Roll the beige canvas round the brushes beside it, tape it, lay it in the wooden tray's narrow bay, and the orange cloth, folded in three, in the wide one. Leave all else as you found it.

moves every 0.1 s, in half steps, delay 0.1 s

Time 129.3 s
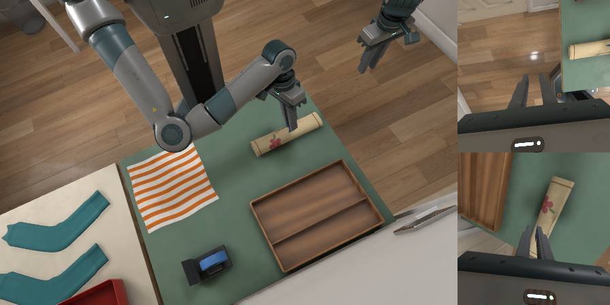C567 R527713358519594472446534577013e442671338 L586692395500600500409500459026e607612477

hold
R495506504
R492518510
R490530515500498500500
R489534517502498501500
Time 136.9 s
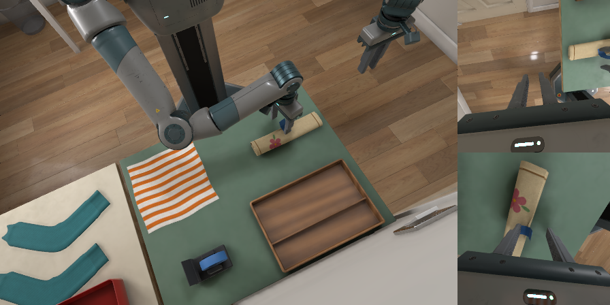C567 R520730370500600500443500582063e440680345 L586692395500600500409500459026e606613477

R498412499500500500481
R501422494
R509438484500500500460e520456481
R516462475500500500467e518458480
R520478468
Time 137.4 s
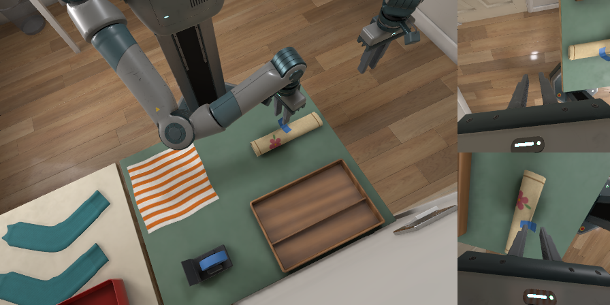C567 R520716369500600500443500582015e444674342 L586692396500600500409500459026e606612477

R516492475
hold
hold
hold
hold
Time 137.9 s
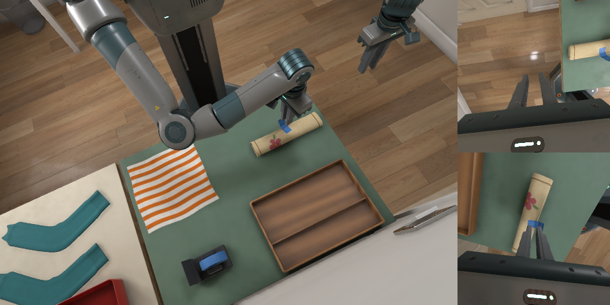C567 R523713364500600500443500582011e446669340 L586692395500600500409500459026e606613477

R499518497500498500500
R500538496
R500556496
R498564499
R496566503
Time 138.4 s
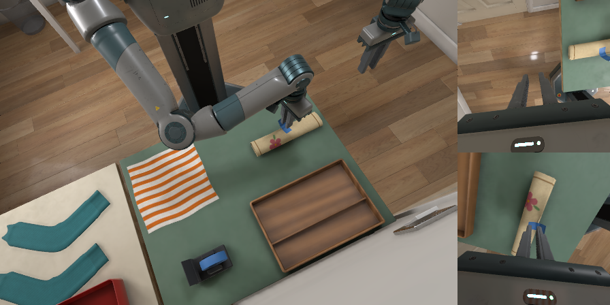C567 R524719364500600500442500582011e445671340 L586692395500600500409500459026e606613477

R495564504499500497506
R494548506
R493530508498500499508
R493514508
R493508508500500500506
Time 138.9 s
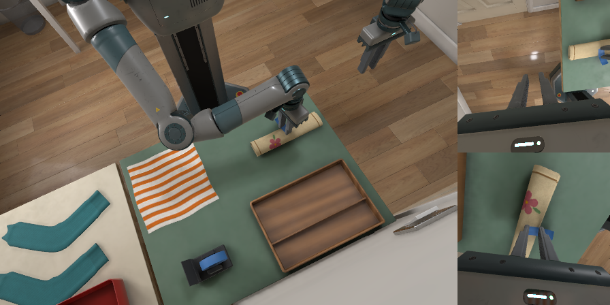C567 R523729364500600500442500582023e442676342 L586692395500600500409500459026e606613477

R492506510
R493504505
R499502493
R506502476
R514500462
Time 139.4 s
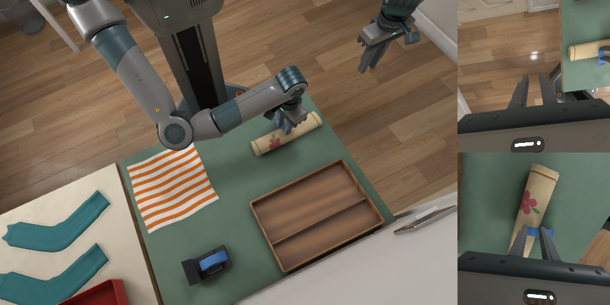C567 R523730365500600500442500581029e442677343 L586692396500600500409500459026e606612477

R518500455
R520502452
R520500452
R522500453
R520500456
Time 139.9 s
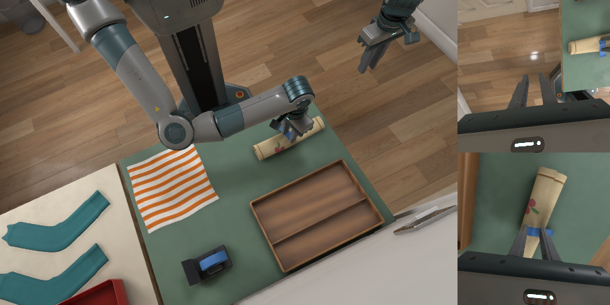C567 R527730356500600500442500582029e443674341 L586692395500600500409500459026e606613477

R513500468
R506498481
R502480492
R499460497
R495442509
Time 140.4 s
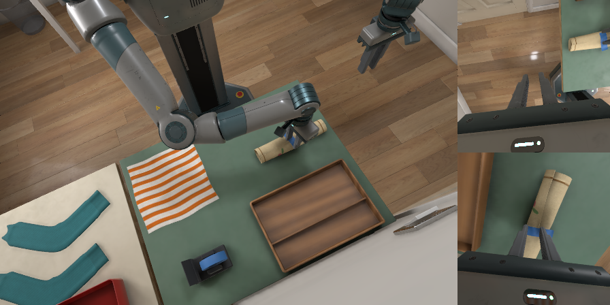C567 R529729351500600500442500582029e445671340 L586692395500600500409500459026e606613477

R493436517
R492450518
hold
hold
hold
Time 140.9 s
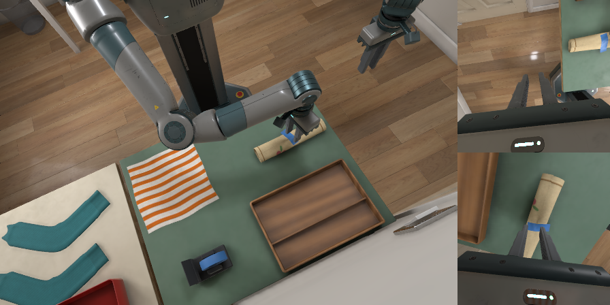C567 R528720354500600500442500582029e446668339 L586692396500600500409500459026e606613477

hold
hold
R488510518
R480526532
R478544536
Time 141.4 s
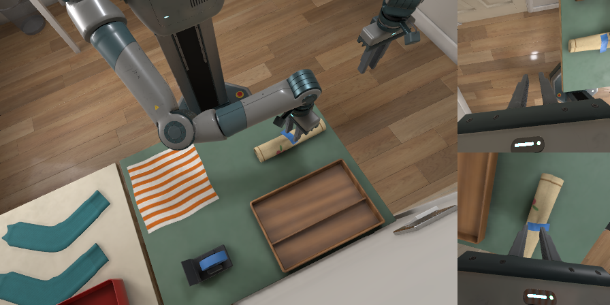C567 R528721355500600500442500582029e446668339 L586692395500600500409500459026e606612477

R483552530
R490548517
R496536507
R501522494
R506510481
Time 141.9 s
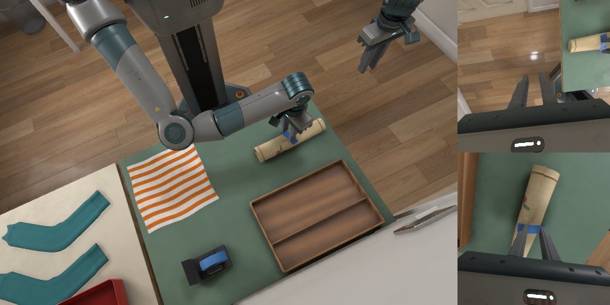C567 R526729359500600500442500581029e443673341 L586692395500600500409500459026e606613477

R512502470
R515502465
R516502463
R515500465
R515500465
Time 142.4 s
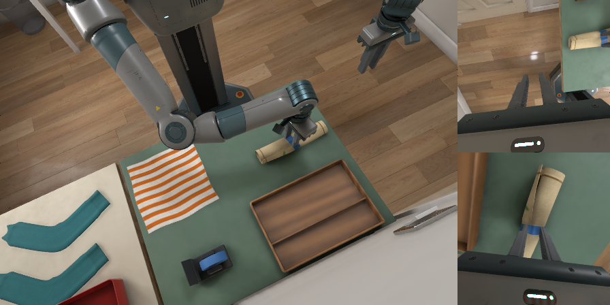C567 R528730353500600500442500581029e444672341 L586692395500600500409500459026e606613477

R515500465
R510500474
R505498482
R501480494
R498458499
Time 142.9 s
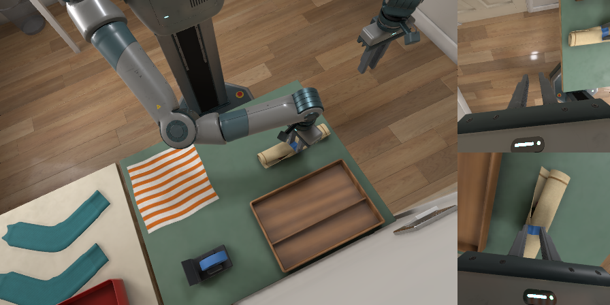C567 R531730348500600500442500581029e446669340 L586692395500600500409500459026e606613477

R494438510
R490430517
R490444517
hold
R494486506
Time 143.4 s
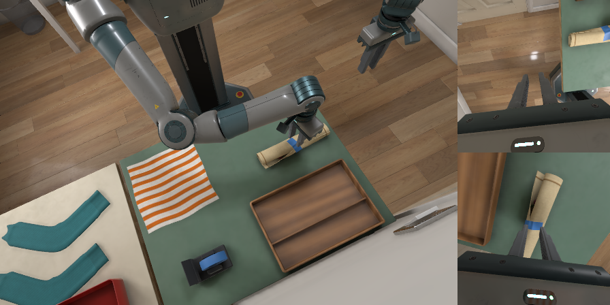C567 R530720350500600500442500581029e447666338 L586692396500600500409500459026e606613477

hold
hold
hold
hold
R506514497500500500485
R512532491500500500484
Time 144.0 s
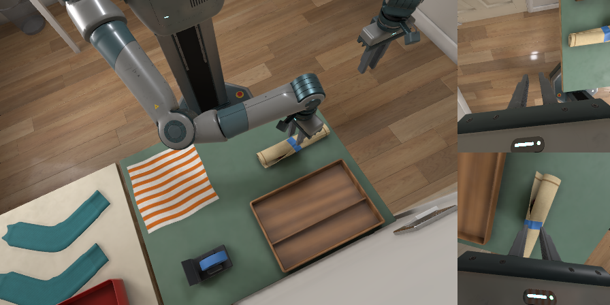C567 R530719350500600500442500582029e447666338 L586692395500600500409500459026e606613477

R514548492
R509554491
R504548497
R499536502
R493522512
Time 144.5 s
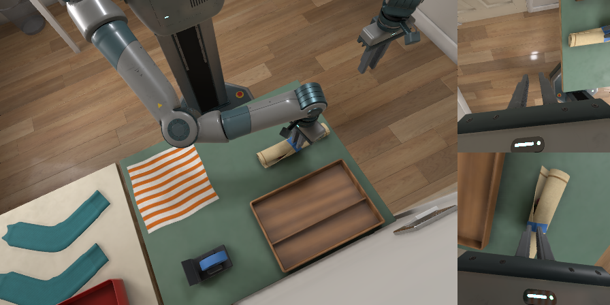C567 R532727349499600500442500582013e448668340 L586692395500600500409500459026e606613477

R487510523
R482502533
R479500538
R477502542
R478500543
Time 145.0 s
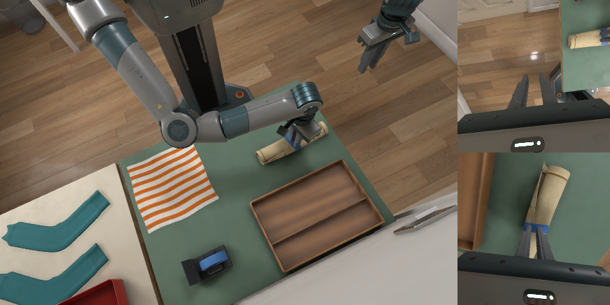C567 R530730353500600500442500581013e446671341 L586692396500600500409500459026e606612477

R479500541
R478500540
R483502530
R488498518
R493478508
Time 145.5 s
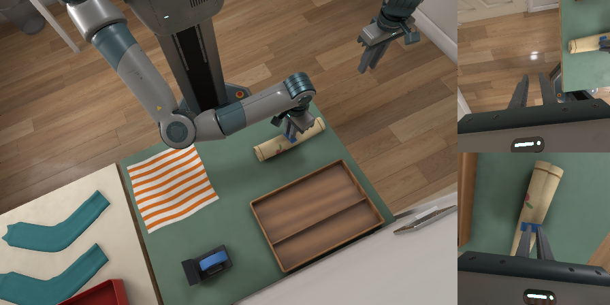C567 R527730360500600500442500581013e444674342 L586692395500600500409500459026e606613477

R496456500
R498434487
R498426478
R498440478
hold
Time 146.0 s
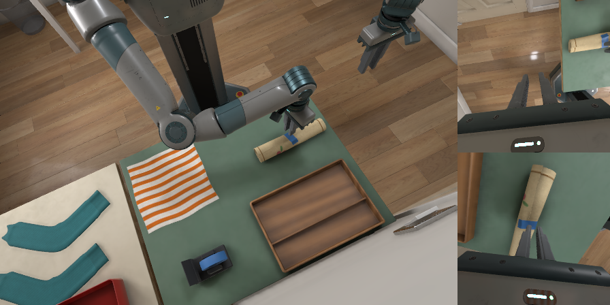C567 R526722360500600500442500581013e445671340 L586692395500600500409500459026e606613477

hold
hold
hold
hold
R451494493 L479506488500486500503
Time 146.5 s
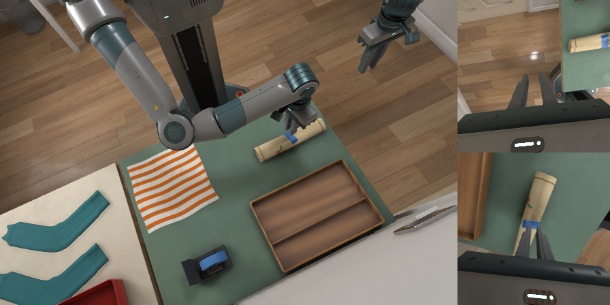C567 R527718357500600500442500581013e445668339 L586692395500600500409500459026e606613477

R405492486500502500503 L459514475500470500506
R363490479500504500500 L442522464500458500500
R346490476501506498500 L432524458500452500503
R341490478500506500500e362506444 L432526458500452500500
R340492480502506501503e359496445 L434528459500450500503
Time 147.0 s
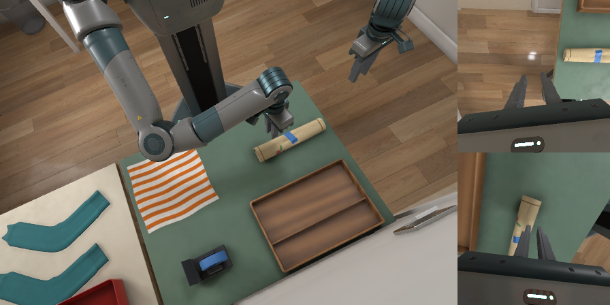C567 R508717354501600500444501583016e431672333 L578696390500600500419500441035e607613470

R340494480501506503500e357492453 L435528457500450500500
R340496480501506503500e353498464 L435528457499450502503
R341496478501506503500 L433528456499450502500
R338498479502506501503 L433528456497450501503
R338500479502506501500 L432528458498450499500
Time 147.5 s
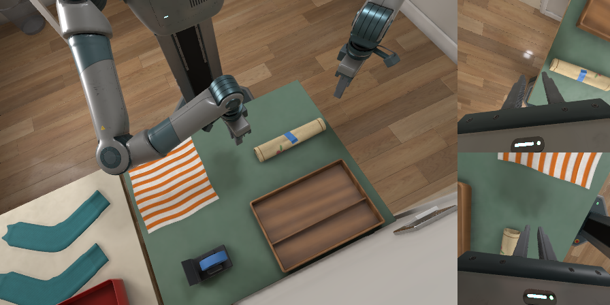C567 R478716350501600499447501585022e404672324 L566702382500600500443500418044e607614455

R339502477502506501500 L434526459498450499503e486512414
R341502478501506503500 L434526459500452500500
R341504478501506503504 L434528459500452500503
R341504478501506503500 L433528456499450502500
R341506478500506500500e322454536 L433528456499450502503
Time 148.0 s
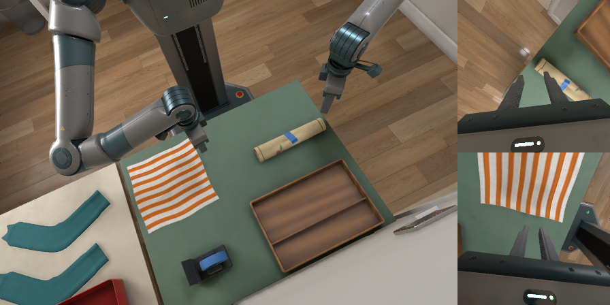C567 R448716345501600500451500587026e372670324 L554707373500600500472500404050e605617439

R342508479500506500500e320442544 L433528456499450502500
R342510479500506500503 L434526459500450500503
R342512479500506500500 L434528459500450500500
R343512477500506500500 L436528458498450499503
R343514477499506502500 L435528457498452499500
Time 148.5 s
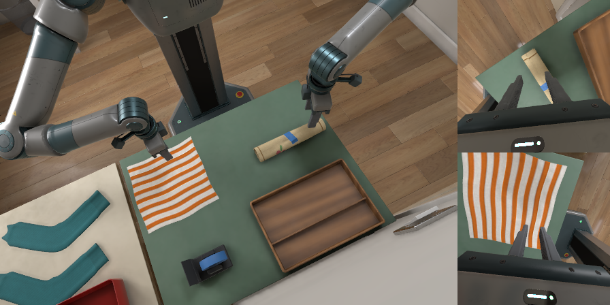C567 R418719341501600500454500589029e337660333 L541713365500600500506500400059e600622424

R343514477499506502503 L436528458498452499503e461528426
R343516477499506502500 L435528457499452502500e458526427
R351514479500506500500 L439526462499452502500e461524435
R390510485 L455518470499464502500e471522454
R435504494
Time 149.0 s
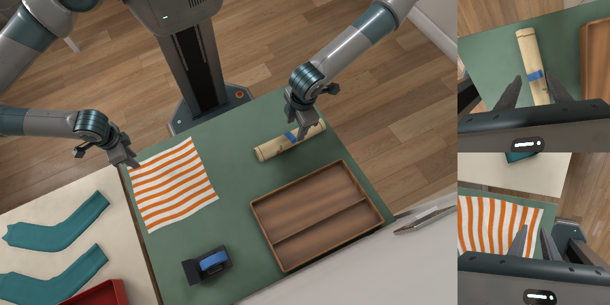C567 R389722336500600500458500591032e309641350 L529718357500600500537500407062e592627410

hold
R493498501
hold
hold
hold
hold
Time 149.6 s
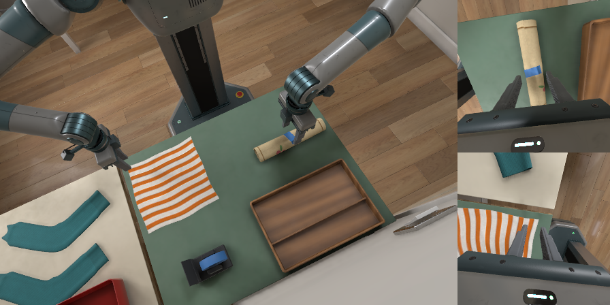C567 R383722335501600500458500591032e303634355 L527719355500600500543500410062e590629407

R503498504 L503500504
hold
hold
L503500504
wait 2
L496524500498500499508
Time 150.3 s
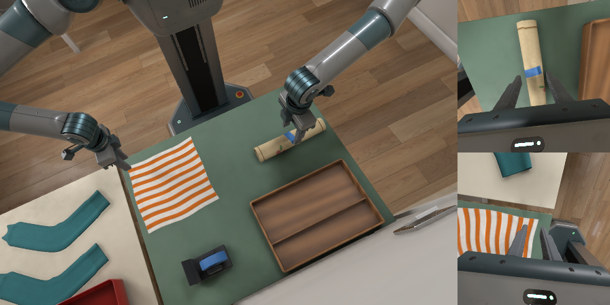C567 R383722336500600500458500591032e303634355 L527720355500600500543500409062e591629408

L493548496499502497500
L493568496
R502498501 L495570497
L500556500500500500500
L501540503
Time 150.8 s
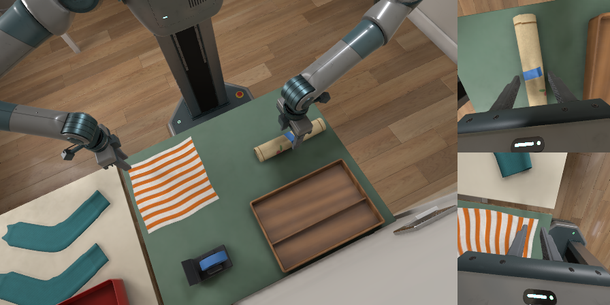C567 R383723336500600500458500591032e303634355 L526728354501600500542500409070e588634406

R501498503
hold
hold
L499500502499500502486
hold
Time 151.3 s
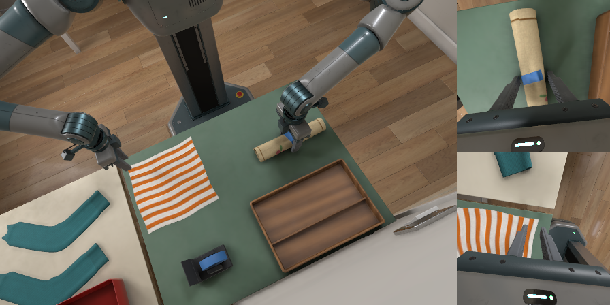C567 R384723336501600500458500591032e303634355 L526733354501600500542500409070e588637406

hold
L501498503500500500500
L501498503500500500487
hold
hold
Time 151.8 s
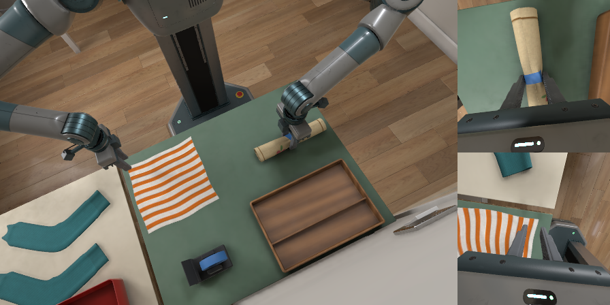C567 R384723336501600500458500591032e303634355 L526733354500600500542500409043e588637406

hold
hold
L501500503500500500496
hold
L501500503500500500496
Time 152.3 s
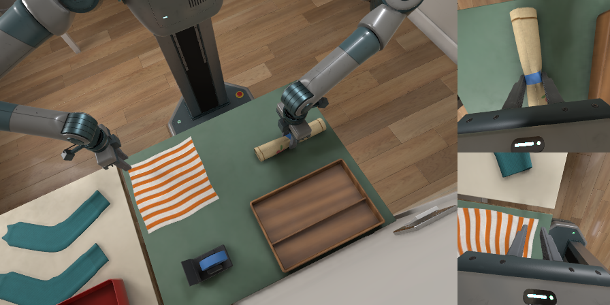C567 R384723336501600500458500591032e303634355 L526733354500600500542500409039e588637406

hold
L502500501500500500496
hold
hold
hold
L501498503498500499504
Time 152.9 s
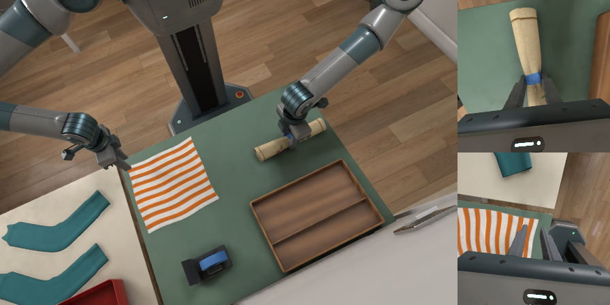C567 R383723336501600500458500591032e303634355 L526733354500600500542500409036e588637406

hold
hold
L501500503500500500500
hold
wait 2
L499494502500500500506
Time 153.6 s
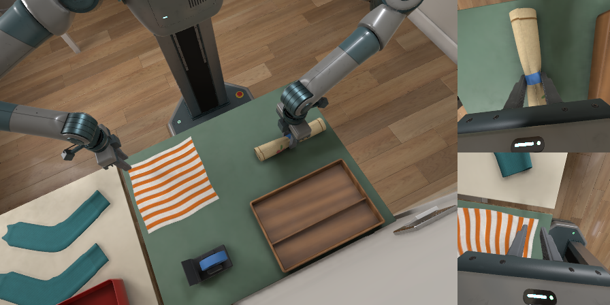C567 R384723336501600500458500591032e303634355 L526733354500600500542500409036e588637406

L499490502
L499486502
L499482502
L501476503
L501466503
